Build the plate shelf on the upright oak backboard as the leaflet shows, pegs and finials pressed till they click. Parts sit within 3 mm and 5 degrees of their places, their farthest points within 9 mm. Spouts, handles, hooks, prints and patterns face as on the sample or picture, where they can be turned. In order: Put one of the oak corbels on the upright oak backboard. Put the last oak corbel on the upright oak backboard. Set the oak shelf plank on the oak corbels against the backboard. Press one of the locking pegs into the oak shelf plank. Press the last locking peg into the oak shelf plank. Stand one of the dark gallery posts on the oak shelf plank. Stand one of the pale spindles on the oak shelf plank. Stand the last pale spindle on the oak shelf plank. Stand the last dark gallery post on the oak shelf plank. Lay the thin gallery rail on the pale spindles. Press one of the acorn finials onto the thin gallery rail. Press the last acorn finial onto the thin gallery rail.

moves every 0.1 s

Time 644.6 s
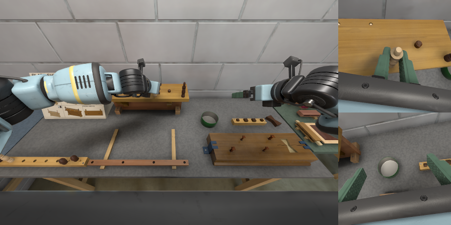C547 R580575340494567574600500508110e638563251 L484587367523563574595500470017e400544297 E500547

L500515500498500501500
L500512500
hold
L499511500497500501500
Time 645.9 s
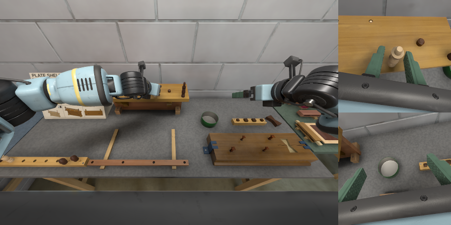C547 R580575340494567574600500508110e638563251 L484589367523564573595501470035e400545297 E500547

L495482484e490487494
L488477478e483484490
L481479475499499500500e477486486
L468490476497498500500e469493480
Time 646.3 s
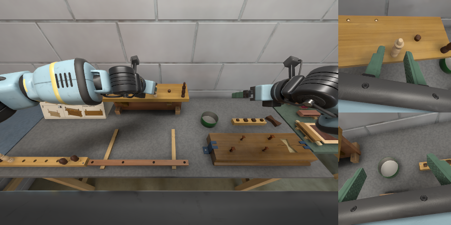C547 R580575340494567574600500508110e638563251 L480582360523564574595501470035e393540293 E500547

L458499478497498500500e464498474
L451508479496498501500e459502468
L448510479496498501500e460503464
L447511479495498501500e463504461
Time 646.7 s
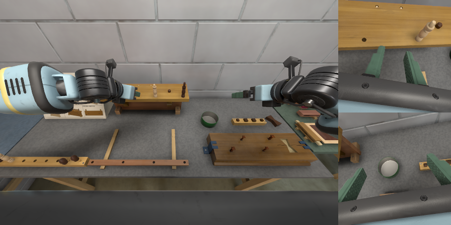C547 R580575340494567574600500508110e638563251 L459582350520568571596500473035e377540280 E500547

L447511479495498501500e465505458
L447511479495498501500e469505456
L447512479495497501500e470506453
L448511479496497501500e475505452
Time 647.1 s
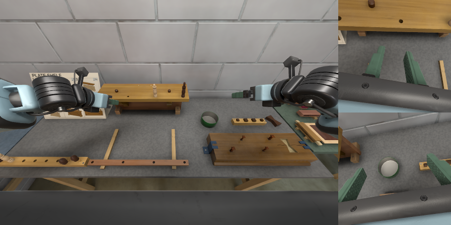C547 R580575340494567574600500508110e638563251 L436586341516573566597500477035e363542261 E500547

L448512479496498501500
L447510480496498501500
L447512479495497501500
L448510479495497501500
